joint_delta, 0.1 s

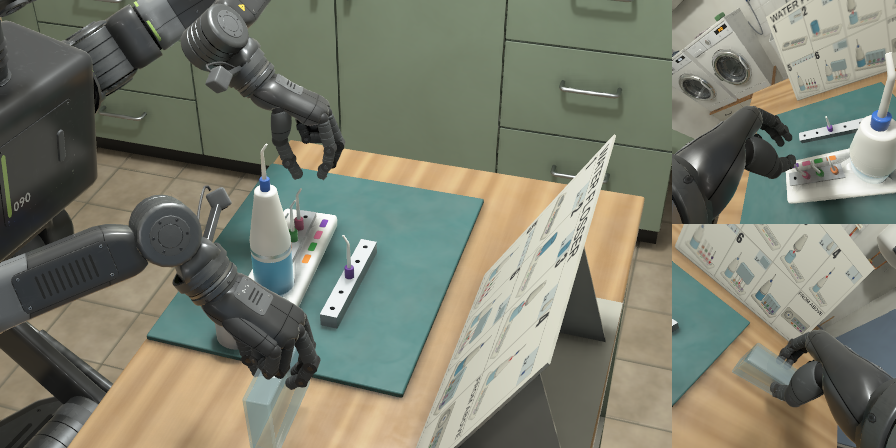R joints 114 44 -91 95 -104 69 -136, 602 -179 108, 0 0 -100, 98 19 0, 28, tips 16 23 124, 24 67 125, 6 67 125, -10 43 56, -22 42 51. L joints 133 46 -100 128 73 -90 108, 467 154 147, 16 -12 -98, -91 -41 -9, 20, tips 15 -29 125, 24 -65 125, 6 -64 125, -10 -41 65, -21 -39 59. Torso joints 180. Base. Camera 1083 -901 954, -39 70 -60, 89 45 -4

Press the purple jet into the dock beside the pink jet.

R500500500500500500500485t501515496i499493498m500493497r500499500l500500500 L466570514479486625303499t500500500i500500500m500500500r500501501l500500500 B500500500
